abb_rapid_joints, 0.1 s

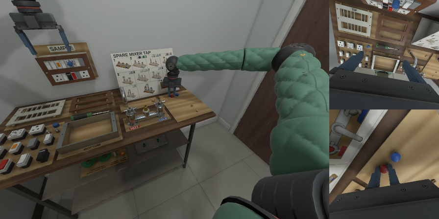R joints 108 57 -113 105 97 -80 80, 767 -354 862, 0 0 -100, -56 -83 0, 22. L joints 122 36 -104 86 -65 98 -132, 827 185 1176, 0 0 -100, 0 -100 0, 110. Torso joints 523. Base. Head -23 38. Camera 142 -35 1294, 72 -31 -62, -39 -92 0
T_ROB_R: MoveAbsJ [108.3,56.8,-113.2,104.8,97.1,-79.6,79.7], vmax, fine, tool0;
T_ROB_R: g_MoveTo 21.8;
T_ROB_L: MoveAbsJ [122.2,36.2,-103.7,86.0,-65.1,97.5,-131.6], vmax, fine, tool0;
T_ROB_L: g_MoveTo 110.0;
Set_torso [523.0];
Set_base [0.0,0.0,0.0];
Set_head [-23.0,38.0];

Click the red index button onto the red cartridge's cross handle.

T_ROB_R: MoveAbsJ [108.3,56.8,-113.2,104.7,97.1,-79.6,79.7], vmax, fine, tool0;
T_ROB_R: g_MoveTo 0.5;
Set_base [0.1,-0.1,0.0];
